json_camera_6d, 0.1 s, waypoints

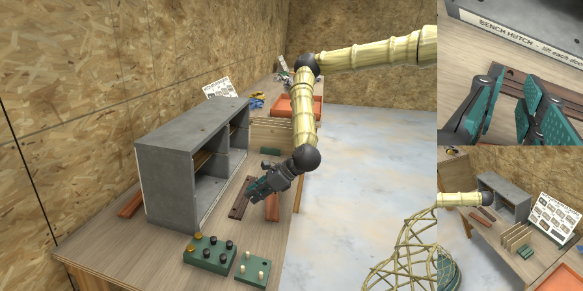R 125 174 886, -65 58 49, 27 -43 86, 25. Base. Camera 632, -1 -91 -42
{"arm": {"position": [0.125, 0.174, 0.886], "rotation": [-0.711, -0.693, -0.117, 0.272, -0.425, 0.863], "gripper": 0.025}, "base": [0.000, 0.000, 0.000]}

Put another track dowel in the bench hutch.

{"arm": {"position": [0.128, 0.207, 0.817], "rotation": [-0.721, -0.675, -0.160, 0.194, -0.417, 0.888], "gripper": 0.025}, "base": [0.000, 0.000, 0.000]}
